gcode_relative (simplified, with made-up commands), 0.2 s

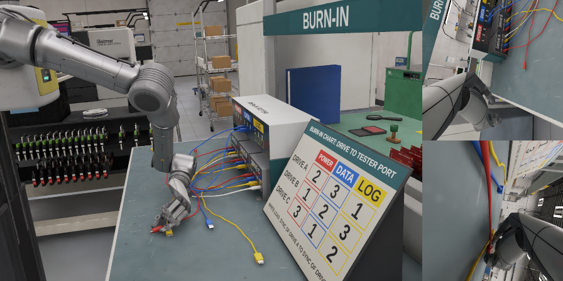R 419 -263 13, -75 -46 -48, 49 -87 6, 12, tips 15 31 134, 16 71 135, 7 47 80, -11 43 72. L 508 589 206, 34 46 -82, -80 59 0, 15, tips 15 -29 134, 17 -72 135, 7 -47 80, -11 -43 71. Base. Camera 458 -1206 523, 12 95 -28, 99 -15 -7

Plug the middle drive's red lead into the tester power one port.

T1 G91 G1 X0.5 Y-0.3 Z-0.3 A0.0 B0.0 C0.0 S3.9
T1 M100 (thumb) 0.7 3.0 0.0
T1 M100 (index) 0.5 -2.1 0.0
T2 G91 G1 X0.4 Y-0.2 Z-0.1 A0.0 B0.0 C0.0 S15.0
